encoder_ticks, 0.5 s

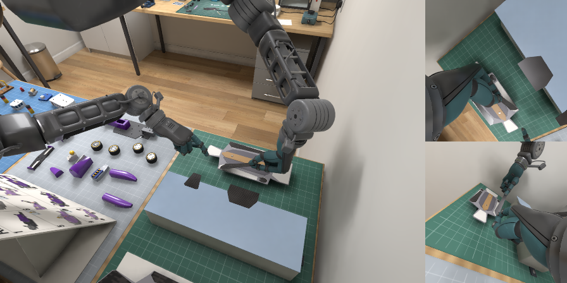R joints -26 28 -60 115 -58 -68 85, 203 -61 900, 19 -1 -98, 98 -9 19, 0, tips 33 78 95, 29 110 121, 6 40 64, -10 38 58. L joints 52 -1 -80 53 66 -85 54, 420 -61 943, -80 0 -60, -60 -2 80, 0, tips 15 -39 124, 17 -50 125, 6 -44 63, -10 -42 56. Torso joints 730. Base. Camera 468 -461 1470, -27 62 -74, 92 38 -2
1756,2362,1367,3359,1386,1275,3010,0,33,78,95,29,110,121,6,40,64,-10,38,58,2642,2038,1141,2648,2800,1076,2657,0,15,-39,124,17,-50,125,6,-44,63,-10,-42,56,730,0,0,2048

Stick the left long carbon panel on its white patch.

1764,2372,1366,3360,1390,1273,3017,0,33,78,94,29,110,121,6,40,64,-10,38,58,2642,2038,1139,2653,2796,1075,2667,0,18,-50,120,19,-41,121,6,-45,63,-10,-43,55,731,0,0,2048
